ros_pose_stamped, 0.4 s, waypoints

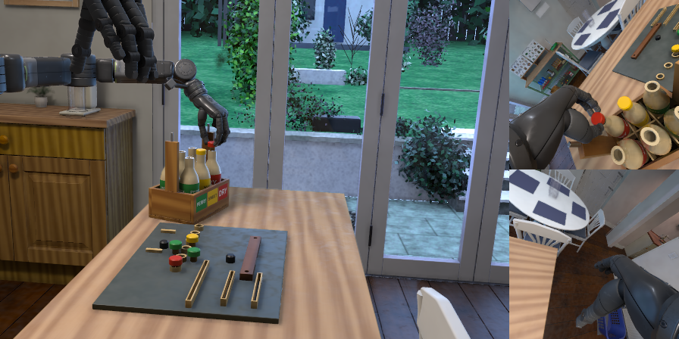R 595 -287 461, 0 0 -100, 94 -34 0, 96, tips 15 -12 123, 21 106 124, 4 106 125, -13 107 122, -28 104 102. L 455 642 207, 3 1 -100, -96 26 -3, 20, tips 15 -28 124, 24 -63 125, 6 -64 125, -10 -43 56, -22 -42 51. Base. Camera 898 -899 494, -19 96 -23, 98 21 4
right_pose: {position: {x: 0.5947, y: -0.2865, z: 0.4608}, orientation: {x: 0.819, y: 0.573, z: -0.001, w: 0.000}}
right_gripper: {position: 0.0960}
right_thumb: {thumb_x: 0.0150, thumb_y: -0.0120, thumb_z: 0.1231}
right_index: {index_x: 0.0211, index_y: 0.1056, index_z: 0.1242}
right_middle: {middle_x: 0.0040, middle_y: 0.1063, middle_z: 0.1253}
right_ring: {ring_x: -0.0125, ring_y: 0.1067, ring_z: 0.1216}
right_little: {little_x: -0.0281, little_y: 0.1044, little_z: 0.1022}
left_pose: {position: {x: 0.4554, y: 0.6419, z: 0.2073}, orientation: {x: -0.607, y: 0.795, z: -0.006, w: 0.014}}
left_gripper: {position: 0.0205}
left_thumb: {thumb_x: 0.0155, thumb_y: -0.0281, thumb_z: 0.1243}
left_index: {index_x: 0.0243, index_y: -0.0632, index_z: 0.1254}
left_middle: {middle_x: 0.0061, middle_y: -0.0640, middle_z: 0.1254}
left_ring: {ring_x: -0.0104, ring_y: -0.0426, ring_z: 0.0561}
left_little: {little_x: -0.0221, little_y: -0.0416, little_z: 0.0513}
base: {forward: 0.0000, left: 0.0000, turn_left: 0.000}

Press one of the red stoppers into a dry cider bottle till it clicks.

right_pose: {position: {x: 0.5945, y: -0.2872, z: 0.4608}, orientation: {x: 0.819, y: 0.573, z: -0.001, w: 0.000}}
right_thumb: {thumb_x: 0.0149, thumb_y: -0.0120, thumb_z: 0.1231}
left_pose: {position: {x: 0.4549, y: 0.6416, z: 0.1880}, orientation: {x: -0.607, y: 0.794, z: -0.006, w: 0.014}}
left_gripper: {position: 0.0058}
left_thumb: {thumb_x: 0.0183, thumb_y: -0.0556, thumb_z: 0.1145}
left_index: {index_x: 0.0218, index_y: -0.0486, index_z: 0.1205}
left_middle: {middle_x: 0.0056, middle_y: -0.0494, middle_z: 0.1195}
left_ring: {ring_x: -0.0106, ring_y: -0.0429, ring_z: 0.0558}
left_little: {little_x: -0.0210, little_y: -0.0408, little_z: 0.0511}
base: {forward: -0.0001, left: 0.0000, turn_left: 0.000}
